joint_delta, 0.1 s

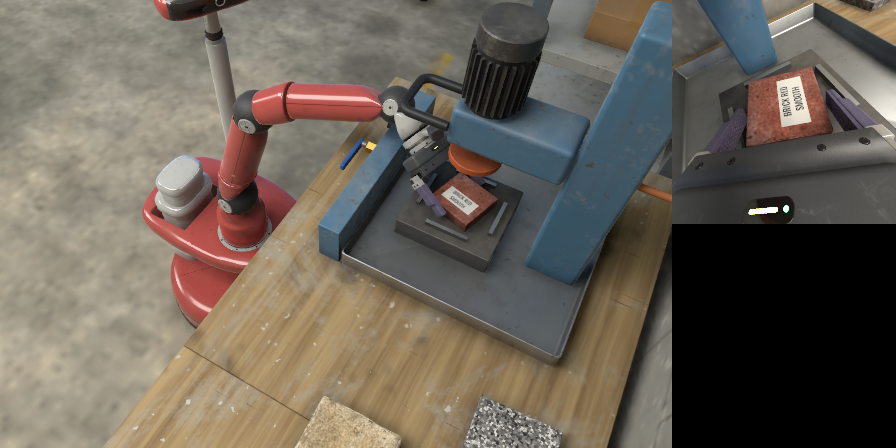R joints 5 10 17 66 145 -52 36, 670 5 931, 82 -27 -50, -31 -95 0, 110. Torso joints 119. Camera 821 -764 1849, -29 51 -81, 87 50 1

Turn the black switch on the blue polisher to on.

R500498500498499502501500
